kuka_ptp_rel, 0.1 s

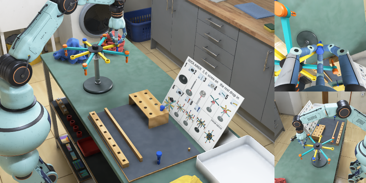R joints -20 42 63 0 72 80, 583 219 249, -2 2 -100, 50 -87 -2, 18, tips 0 -18 146, 14 8 146, -15 8 146. Torso joints 315. Base. Camera -159 -1459 1158, 38 73 -56, 89 -46 0

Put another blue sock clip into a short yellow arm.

GRIP(3.8)
SET_thumb({thumb_x 0.0, thumb_y -2.4, thumb_z 0.6})
SET_index({index_x 2.9, index_y 1.6, index_z 2.1})
SET_middle({middle_x -2.7, middle_y 1.8, middle_z 1.6})
